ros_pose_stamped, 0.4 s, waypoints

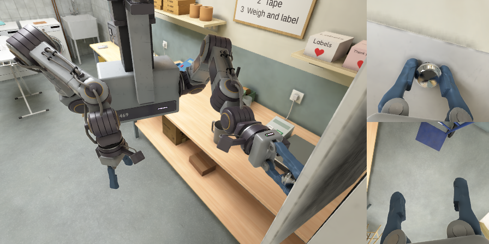R 366 -136 1332, 8 7 -99, 82 -57 2, 72. L 653 136 1534, 100 -2 1, 1 0 -100, 29. Base. Camera 789 -122 1820, -73 30 -61, 36 93 2
right_pose: {position: {x: 0.3658, y: -0.1364, z: 1.3322}, orientation: {x: -0.886, y: -0.461, z: -0.049, w: 0.012}}
right_gripper: {position: 0.0720}
left_pose: {position: {x: 0.6528, y: 0.1362, z: 1.5340}, orientation: {x: -0.491, y: 0.504, z: -0.507, w: 0.498}}
left_gripper: {position: 0.0290}
base: {forward: 0.0000, left: 0.0000, turn_left: 0.000}

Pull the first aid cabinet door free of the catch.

right_pose: {position: {x: 0.3655, y: -0.1363, z: 1.3320}, orientation: {x: -0.886, y: -0.461, z: -0.049, w: 0.012}}
left_pose: {position: {x: 0.5681, y: 0.1380, z: 1.5342}, orientation: {x: -0.441, y: 0.552, z: -0.552, w: 0.443}}
left_gripper: {position: 0.0000}
